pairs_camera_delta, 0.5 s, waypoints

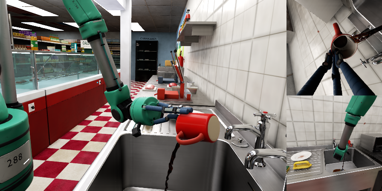R 126 50 559, 69 -3 -72, 11 99 7, 8. Camera 362, 2 -98 -20

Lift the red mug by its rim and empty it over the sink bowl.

position x=+1 y=-90 z=-2 rotation rx=-14.1 ry=-2.4 rz=-15.7 grip=-8
